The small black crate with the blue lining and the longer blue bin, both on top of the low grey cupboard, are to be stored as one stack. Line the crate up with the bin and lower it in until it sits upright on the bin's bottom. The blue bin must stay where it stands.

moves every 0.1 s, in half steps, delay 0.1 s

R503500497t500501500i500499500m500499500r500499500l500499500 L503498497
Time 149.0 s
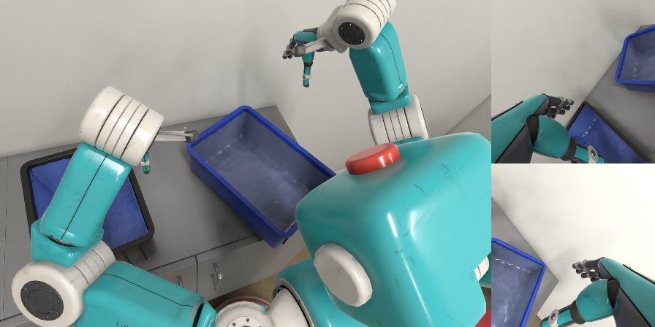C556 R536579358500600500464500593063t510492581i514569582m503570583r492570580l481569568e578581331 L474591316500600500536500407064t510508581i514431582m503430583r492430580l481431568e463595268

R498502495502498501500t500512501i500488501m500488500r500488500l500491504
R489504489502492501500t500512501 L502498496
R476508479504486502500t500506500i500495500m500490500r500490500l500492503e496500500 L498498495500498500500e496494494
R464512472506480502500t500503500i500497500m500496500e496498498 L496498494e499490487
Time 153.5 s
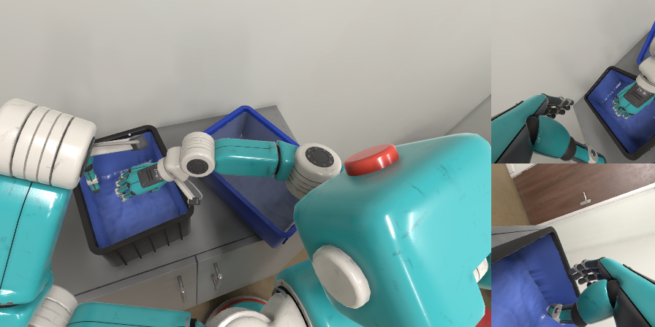C556 R467631317464592516416476452041t510505582i514556583m503557583r492557581l481558572e547602317 L460585303500600500554500416064t510508581i514431582m503430583r492430580l481431568e460587252

R547498528501500503500
R557498536e550498537
R561498540502498501500
R557498536
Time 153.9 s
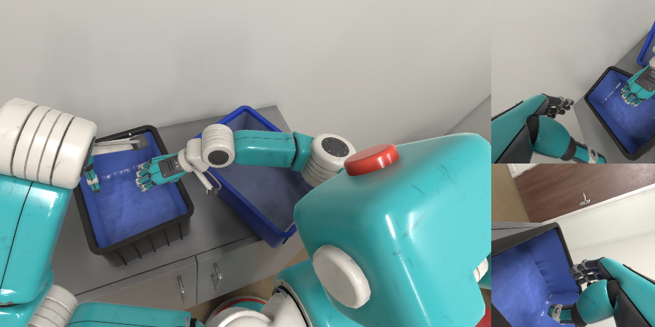C556 R476630323463592516416475452041t510505582i514556583m503557583r492557581l481558572e555603324 L460585303500600500554500416064t510508581i514431582m503430583r492430580l481431568e460587252

R545498527
R532498517
R519498508
R508498501
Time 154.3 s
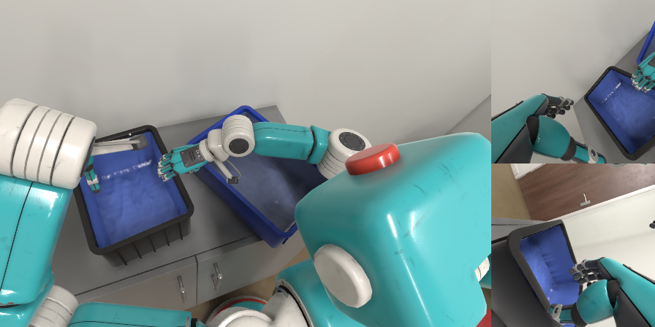C556 R484630329463592516416475451041t510505582i514556583m503557583r492557581l481558572e564603328 L460585303500600500554500416064t510508581i514431582m503430583r492430580l481431568e460587252

hold
hold
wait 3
R502500496
hold
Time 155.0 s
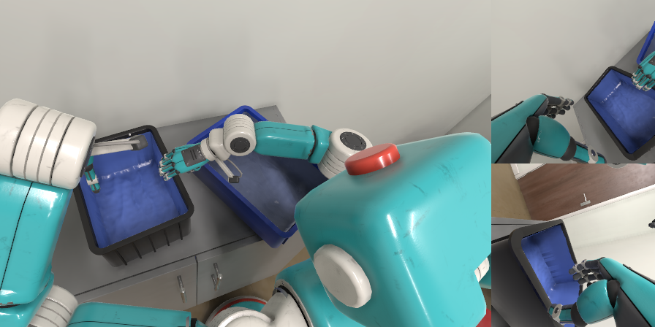C556 R484630329464592516416475451041t510505582i514556583m503557583r492557581l481558572e564603329 L460585303500600500554500416064t510508581i514431582m503430583r492430580l481431568e460587252

hold
hold
R504510500500498500500
R504524500
R504538500
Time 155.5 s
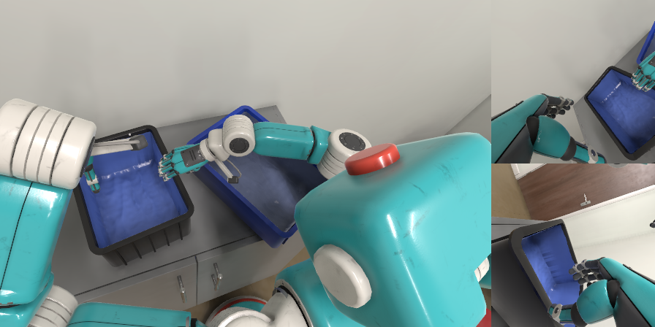C556 R484631329464592516417475451041t510505582i514556583m503557583r492557581l481558572e564604328 L460585303500600500554500416064t510508581i514431582m503430583r492430580l481431568e460587252

R505546498t500504500i500496500m500495500r500495500l500494500
R503550497l500493500
R502550496t500504500i500496500m500495500r500495500
R502542496t500504500i500495500m500496500r500495500l500497500
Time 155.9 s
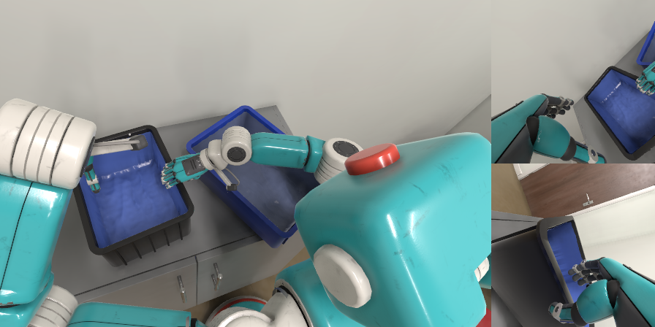C556 R484641329464592516417475450036t510508582i514554583m503553583r492554581l481553572e564610327 L460585303500600500554500416064t510508581i514431582m503430583r492430580l481431568e460587252

R502532496t500504500i500495500m500495500r500495500l500494500
R502524496t500504500i500494500m500495500r500495500l500494500
R503518497t500505500i500494500m500495500r500494500l500494500
R503510497t500505500i500494500m500495500r500494500l501495500
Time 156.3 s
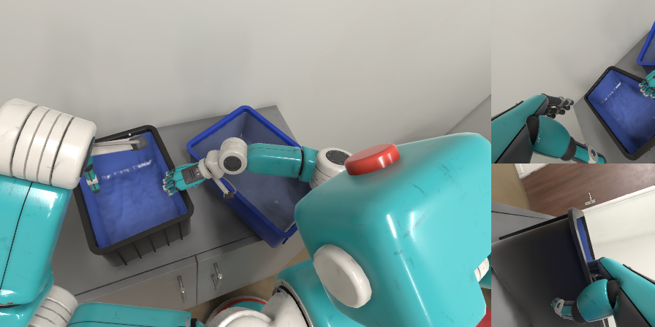C556 R484649329464592516417475450026t510512582i514548583m503548583r492548581l481547572e562614325 L460585303500600500554500416064t510508581i514431582m503430583r492430580l481431568e460587252

Rt500505500i500494500m500495500r500494500l501495500
Rt500506500i500494500m500494500r500494500l500495500
Rt500505500i500494500m500494500r500494500l500496500
Rt500506500i500493500m500494500r500494500l500496500
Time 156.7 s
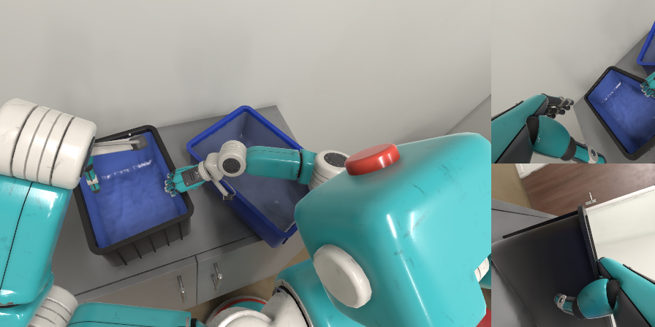C556 R484650329464592516417476450014t510518582i514541583m503542583r492541581l482541572e562615324 L460585303500600500554500416064t510508581i514431582m503430583r492430580l481431568e460587252

Rt500506500i500493500m500494500r500494500l500496500
Rt500506500i500494499m500494500r500495500l500495500
R505498498t500505500r500498499l500501500
Rt501512495i499493497m500498498r500497499l501499500
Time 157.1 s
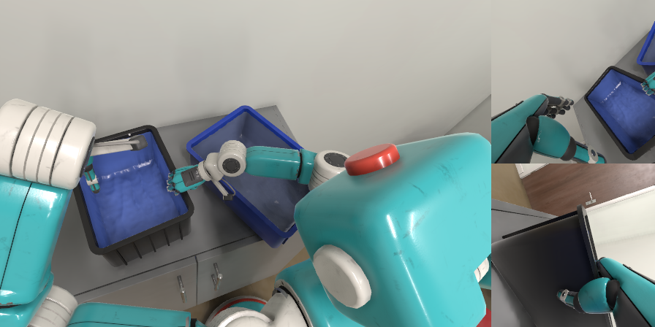C556 R483650329464592516417476450002t510522583i514534583m503535583r491535581l481537572e562615324 L460585303500600500554500416064t510508581i514431582m503430583r492430580l481431568e460587252

Rt503523489i499489495m500496497r501496498l501498499
Rt504529483i498485492m501494495r501495498l501498499
Rt504527484r501494497
Rt504527485i500484492m501492496
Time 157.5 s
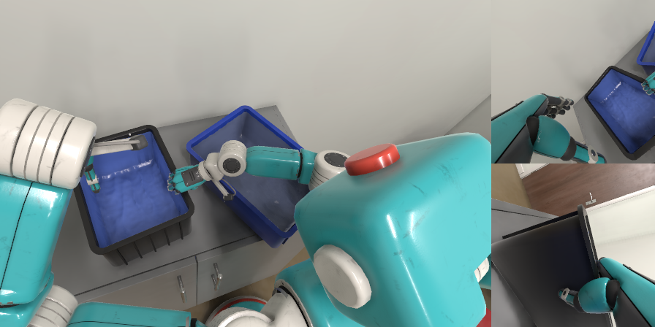C556 R484650329464592516417476450000t510524582i512533583m502534583r491535581l482537572e562615324 L460585303500600500554500416064t510508581i514431582m503430583r492430580l481431568e460587252

R503498497497500501500l500499500
Rm499493496
Ri498485492
hold
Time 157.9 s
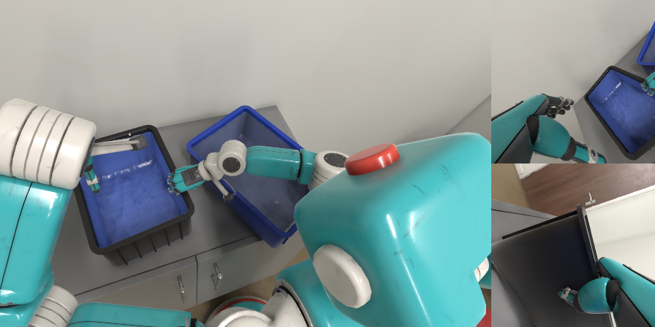C556 R484650329464592515417475450000t510524582i514533583m504534583r491535581l482538572e562615324 L460585303500600500554500416064t510508581i514431582m503430583r492430580l481431568e460587252

R503492497501500503500
R503482497
R503468497501498507500e503484508
R504456495504496512500
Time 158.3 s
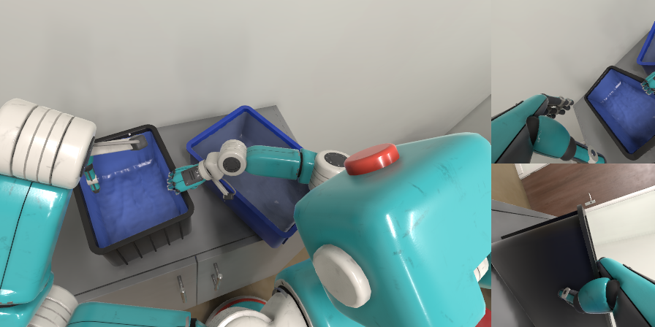C556 R483649329463592515417475450000t510524582i514532583m502534582r491535581l482538572e562615325 L460585303500600500554499416064t510508581i514431582m503430583r492430580l481431568e460587252

R504442495504496512500t505528484i498486493m501495497l500498499
R504430495503498510500i498488494m501496498
R504418495
R504408495
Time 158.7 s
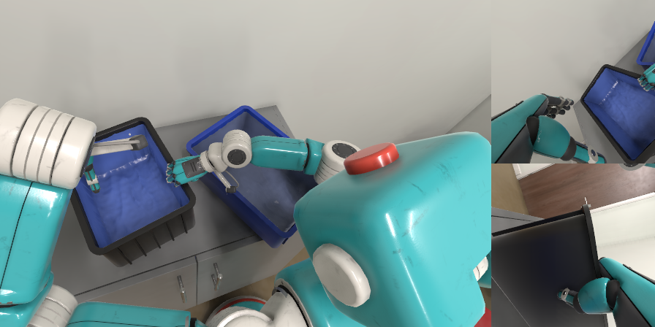C556 R483638329458589517420472448000t510523583i514531582m503533582r491535581l481539572e564609327 L460585303500600500554500416064t510508581i514431582m503430583r492430580l481431568e460587252

R513406501500498504500
R527410507500496504500
R550428516498494504500
R575454528498492504500e555488518
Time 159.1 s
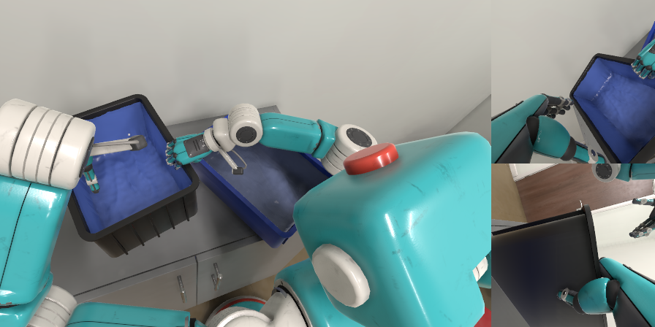C556 R485620330457589516421471446000t510523583i515531582m503533582r491535581l481539572e567600330 L460585303500600500554500416064t510508581i514431582m503430583r492430580l481431568e460587252

R592478535499490502500e571502516
R595492536501488503500e569512511
R595498536499488502500e568518504
R595500536499488502500e563518500
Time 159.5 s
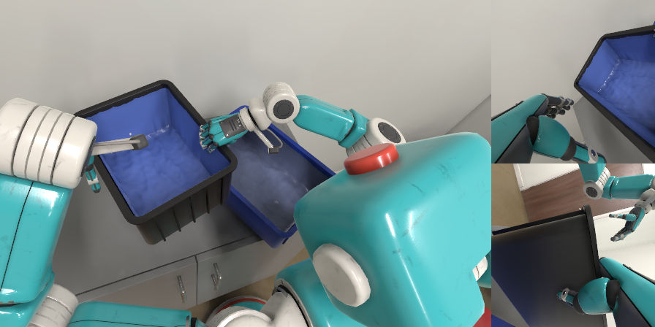C556 R502614336456589513424471441000t510523583i515531582m503533582r491535581l481539572e581599333 L460585303500600500554500416064t510508581i514431582m503430583r492430580l481431568e460587252

R595500536498488504500e560514496
R596500539498488504500
R596500539499490502500
R597500537499490502500
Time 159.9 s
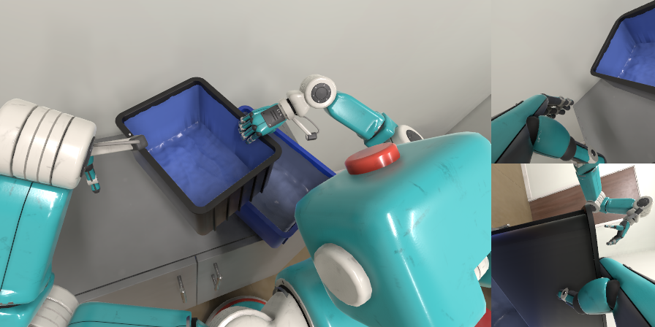C556 R521614344455589509430471435000t510523583i515531582m503533582r491535581l481539572e594602332 L460585303500600500554500416064t510508581i514431582m503430583r492430580l481431568e460587252

R593500536499488502500i498489494r502493497l502497499
R590500534499488502500
R582500531498490504500
R572500529498492504500
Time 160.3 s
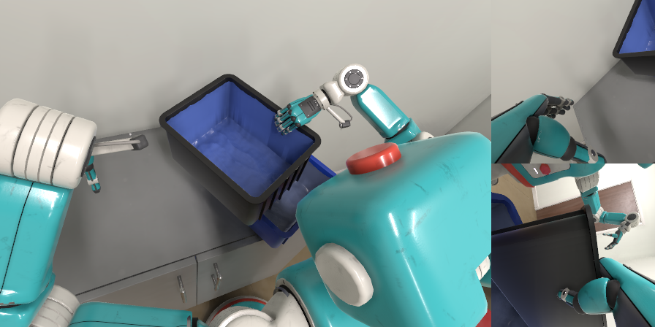C556 R538614351454589506434471430000t510523583i514531582m503533582r492535581l482539572e603602330 L460585303500600500554500416064t510508581i514431582m503430583r492430580l481431568e460587252

R560500522499492502500i499489495l500498499
R547498517499494502500
R536498512499496502500
R529498508
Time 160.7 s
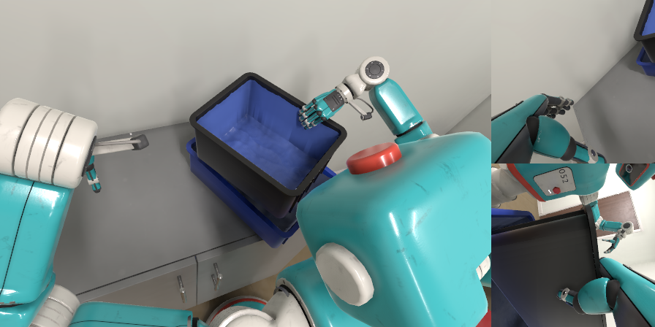C556 R553614357454589504439471426000t510523583i514532582m503533582r492535581l482540572e605602329 L460585303500600500554500416064t510508581i514431582m503430583r492430580l481431568e460587252

R520498504499498502500
R511498500e497490503
Re495496502
R502496496498500504500
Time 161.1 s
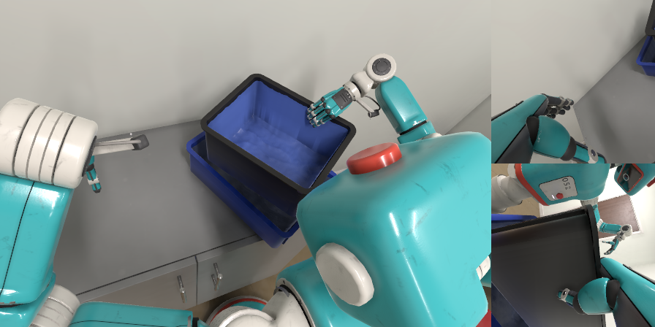C556 R557614359454589503440471425000t510522583i514532582m503533582r492535582l482540572e606601329 L460585303500600500554500416064t510508581i514431582m503430583r492430580l481431568e460587252

Rt504530483i499490495m499497498
hold
hold
R502498496497500503500
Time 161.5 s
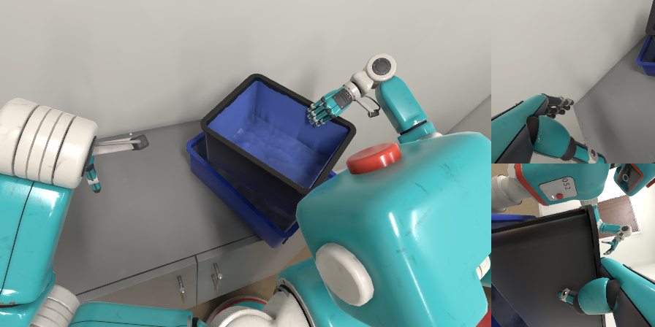C556 R557614359453588503441471425000t510523582i514531582m502534583r492535582l482540572e605601329 L460585303500600500554500416064t510508581i514431582m503430583r492430580l481431568e460587252

R502498496497502503500
R502500496498504506500
R502502494499506508500
R504504495499508508500m501497499r501492495l500498500
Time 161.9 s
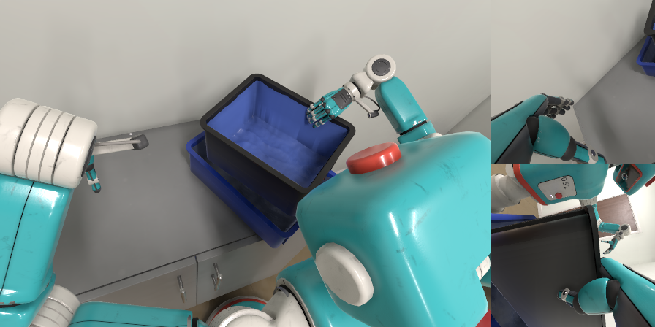C556 R557615359453588502440470426000t510523582i514531582m502534583r492535582l482540572e606601329 L460585303500600500554500416064t510508581i514431582m503430583r492430580l481431568e460587252

R504506495497510507500
R502508496497510507500
R502510496496508509500 L501500498
R502514496496508509500t505530483i499491496m500496498r500493496l500496499
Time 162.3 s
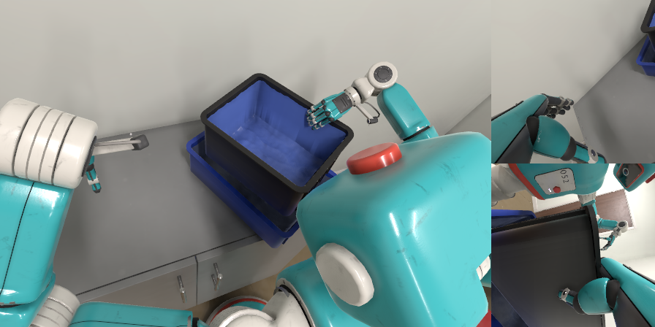C556 R557617359450586505436467430000t510523582i514531582m503534583r493535581l482541572e609603327 L460585303500600500554500416064t510508581i514431582m503430583r492430580l481431568e460587252

R502518496499506508500
R502524496500504504500
R500530494i501489494
R499534493502500501500
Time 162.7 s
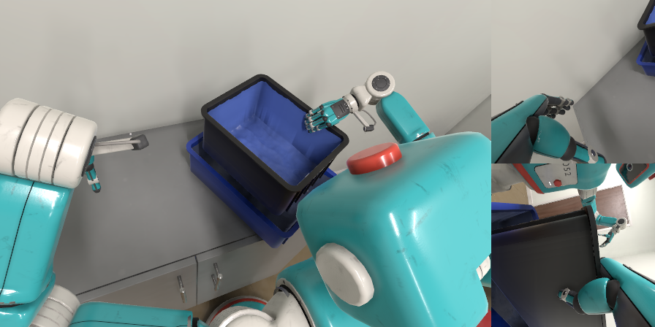C556 R557621359447585507435464433000t510523582i511532582m502534583r491535581l481540572e611606326 L460585303500600500554500416064t510508581i514431582m503430583r492430580l481431568e460587252

R499536493503500497500
R500538494505500498500i500491496m501497498r501492496e501506498
R500534494504500500500
R502524496503500499500
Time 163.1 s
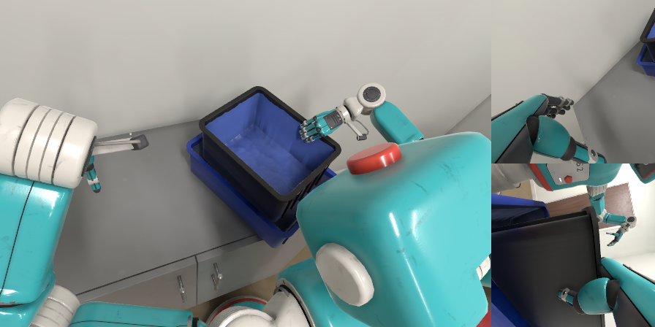C556 R556630358450586509434468433000t510523582i513532582m502534583r491535581l481540572e611608325 L460585303500600500554500416064t510508581i514431582m503430583r492430580l481431568e460588252

R502514496
hold
Rt504530483r503491495l500497500
R502496496
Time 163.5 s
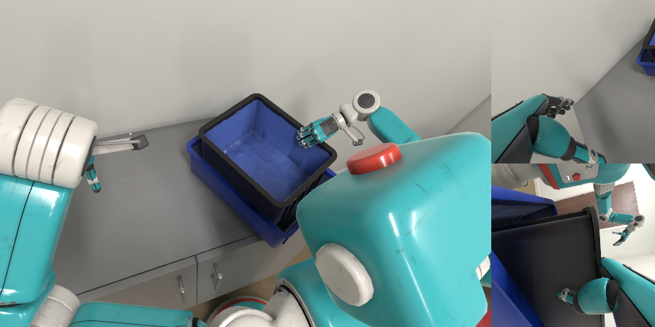C556 R557634358451587510433470432000t510523582i514532582m503534583r490535581l481540572e611609325 L460585303500600500554500416064t510508581i514431582m503430583r492430580l481431568e460588252

hold
hold
Ri499491496r502492496l500496499
R499496497
hold
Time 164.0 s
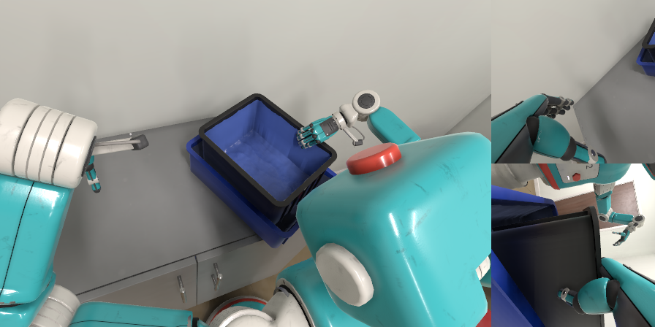C556 R557634358451587510433470432000t510523582i514532582m503534583r492535581l481539572e611609325 L460585303500600500554500416064t510508581i514431582m503430583r492430580l481431568e460588252

R500496496t503530483r500494496l501496499
hold
R502496496
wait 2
R502496496501500503500
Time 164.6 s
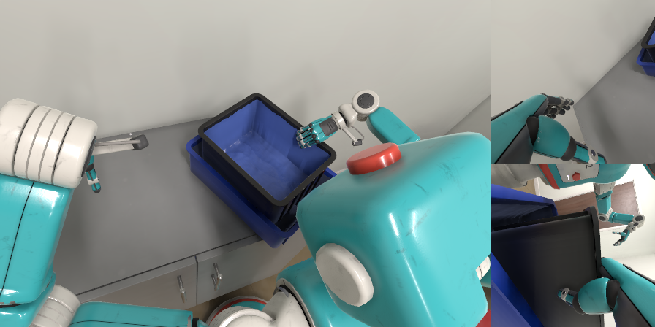C556 R556634358451587510433470432000t511523582i514532583m503534583r492535580l481539572e611609325 L460585303500600500554500416064t510508581i514431582m503430583r492430580l481431568e460588252

R502496496503498503500
R503498497505496504500t502530483l502496499
R503498497505496504500
R503498497503496503500
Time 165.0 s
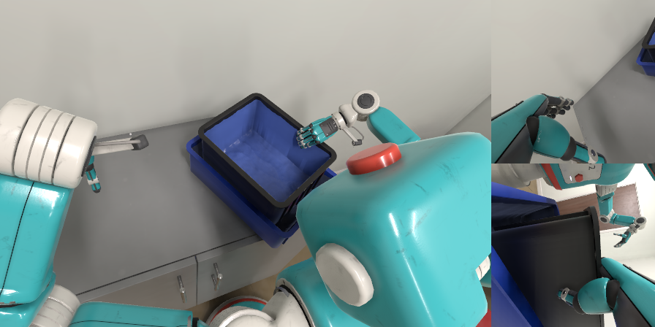C556 R556634358451586512434472430000t510523582i514532582m503534583r492535580l482539572e611609325 L460585303500600500554500416064t510508581i514431582m503430583r492430580l481431568e460588252

R502498496503496503500
R501502498
R502506496501498503500
R500508494
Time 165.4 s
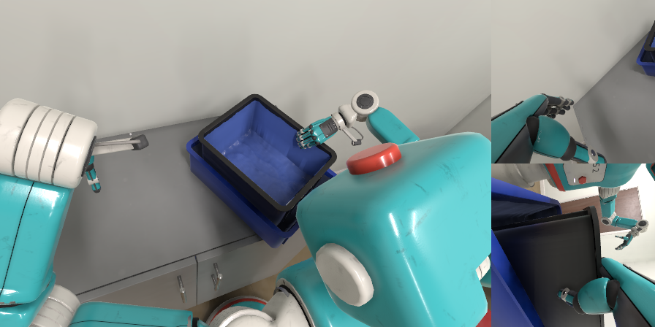C556 R556635358450586512436473428000t510523582i514532582m503534583r492535580l482539573e611609325 L460585303500600500554500416064t510508581i514431582m503430583r492430580l481431568e460588252

R499508493
R499506493
R500504496
R502502496496500505500
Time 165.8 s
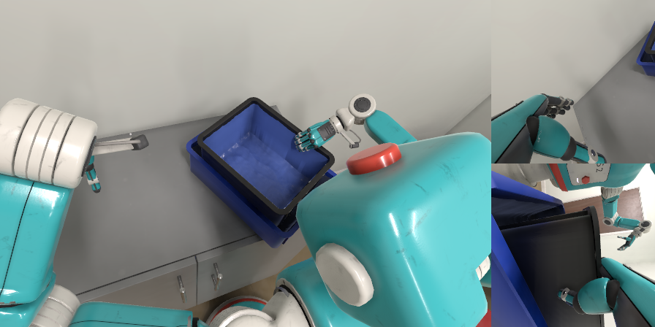C556 R556637358450586513436474428000t510523582i514532582m503534583r492535580l482539573e611610324 L460585303500600500554500416064t510508581i514431582m503430583r492430580l481431568e460588252

R503504499i499491496r500495497
R504506500495500507500
R506508502495500507500i499492497m500497499
R507510503495500507500i497495498
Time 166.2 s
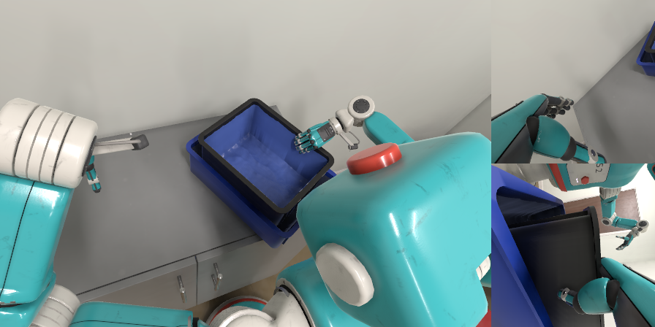C556 R556639358448585510437470428000t510523582i516532582m503534583r491535580l482539572e610611324 L460585303500600500554500416064t510508581i514431582m503430583r492430580l481431568e460588252

R506510500495500507500
R504504500i497493497
R503500497i499490496
hold
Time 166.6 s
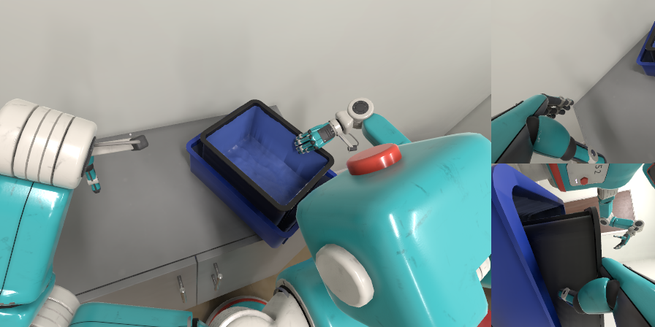C556 R557640359446584509438467429000t510523582i514533583m503534583r491536580l482539573e609612325 L460585303500600500554500416064t510508581i514431582m503430583r492430580l481431568e460588252

hold
Ri501487494
R501500498500500500500t501516494i502493497m500498499r501497499l501498499
R501496498t501500500i499500500m500499500r501500500l501500500
R502494496t500498500i497503500m500502500r500502500l500502500
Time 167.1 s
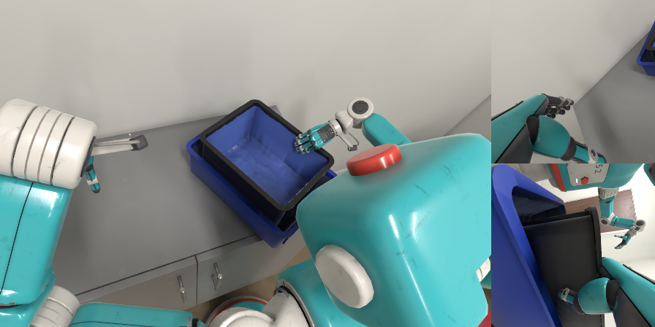C556 R557641359447585509437468429000t510523582i514532583m503534583r491536580l482539572e609612325 L460585303500600500554500416064t510508581i514431582m503430583r492430580l481431568e460588252

R502494496t500496500i497504500m500504500r499504500l500503500
R502492496t499491499i498512499m500512499r499508500l500508500
R503490499t499479498i499525498m500520500r500520500l500517500
R503490499t500484499i500523498m500516500l499515500
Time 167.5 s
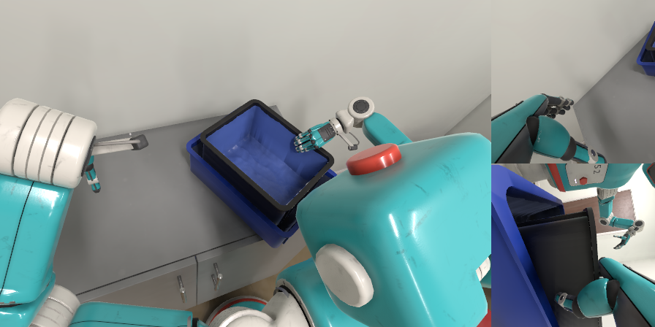C556 R557639359447584509437468429014t510516582i510539583m503541583r491542580l482544573e609612325 L460585303500600500554500416064t510508581i514431582m503430583r492430580l481431568e460588252

R503486499t500491499i503515499m500512499l501509499
R503480499t500499500i502505500m500504499l501504499
R503470499t500502501i502500501
R503460499
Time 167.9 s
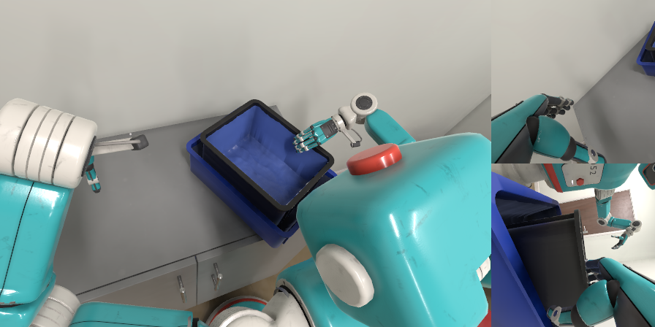C556 R557637359447584509437467429043t510504582i512558582m503556582r491557580l482557572e609611325 L460585303500600500554500416064t510508581i514431582m503430583r492430580l481431568e460588252

R503448497t500501500
R502438494i501500500
R503432488
R502430479
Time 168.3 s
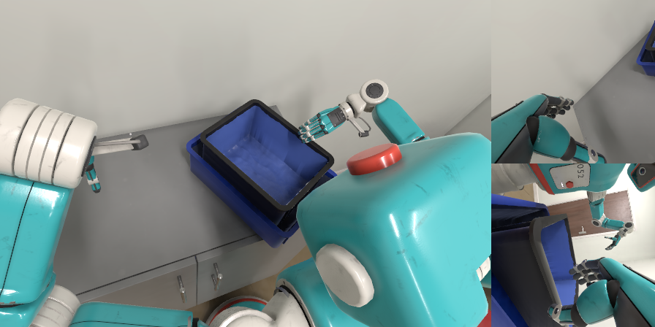C556 R558625359447584509437467429042t510505582i513557583m503557582r491557580l482559572e610607326 L460585303500600500554500416064t510508581i514431582m503430583r492430580l481431568e460588252

R500436468e517474496
R500448463
R501464466
R502478475
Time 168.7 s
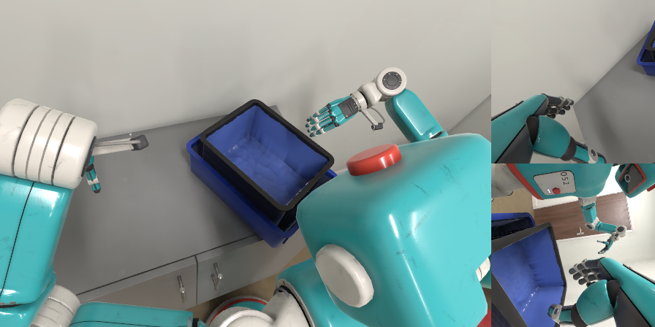C556 R558613353447584509437468429042t510505582i514557583m503557582r491557580l482559572e614602324 L460585303500600500554500416064t510508581i514431582m503430583r492430580l481431568e460588252

R500488483
R500494489
hold
hold
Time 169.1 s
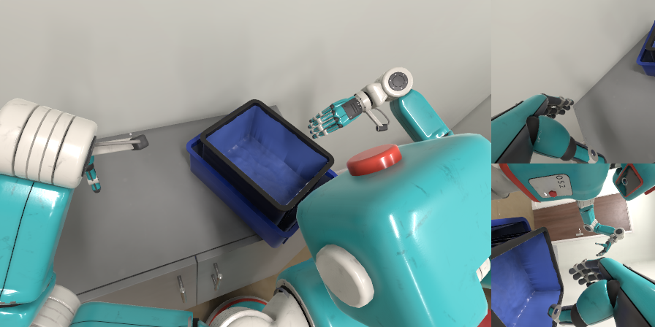C556 R557611350447584509437467429042t510505582i514557583m503557582r491557580l482559572e616602323 L460585303500600500554500416064t510508581i514431582m503430583r492430580l481431568e460588252

hold
hold
hold
hold
